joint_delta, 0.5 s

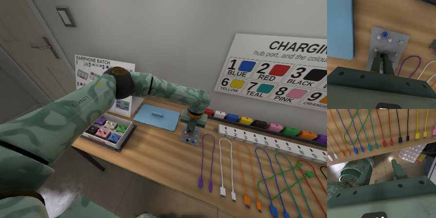R joints 121 108 -94 135 140 -128 74, 304 -439 931, 1 0 -100, 0 -100 0, 56. L joints 103 6 -110 74 119 -83 90, 551 8 778, 1 0 -100, -1 -100 0, 9. Torso joints 219. Base. Camera 196 27 1255, 67 24 -70, 34 -94 0

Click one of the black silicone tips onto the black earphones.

R500500501501501500501500 L568561514590548460530497 B500500500
